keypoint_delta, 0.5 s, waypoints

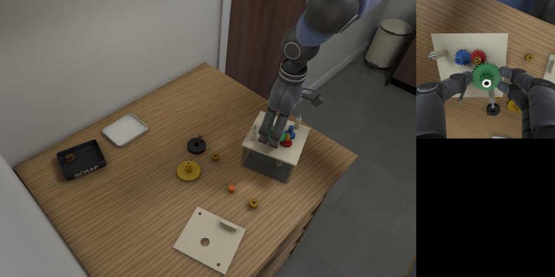R 200 601 571, 0 100 0, -50 0 -87, 46, tips 0 -35 176, 15 33 178, -15 33 178. Base. Camera 754, 2 74 67, 100 -3 0

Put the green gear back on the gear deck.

R500513500493499489506499512t500507498i500495499m500494499 B500500500
